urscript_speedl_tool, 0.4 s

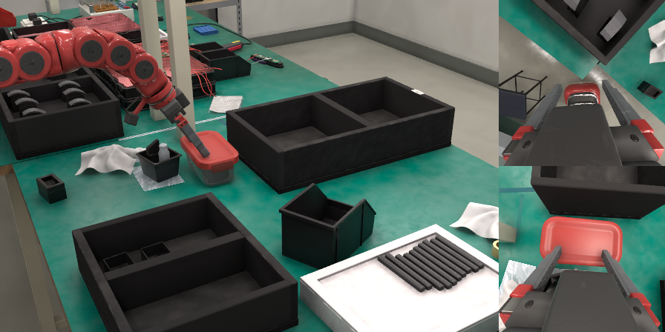R -139 597 1280, 44 87 20, 41 0 -91, 80. L -664 513 1378, 0 100 0, 95 0 -32, 80. Camera 675, -2 46 89, 100 3 0

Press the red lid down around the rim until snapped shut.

speedl(in_tool([0.023, -0.002, -0.039, 0.00, 0.00, 0.00]), a=5) # right
rq_move(1) # right
speedl(in_tool([0.003, 0.003, 0.002, 0.00, 0.00, 0.00]), a=5) # left
rq_move(0) # left
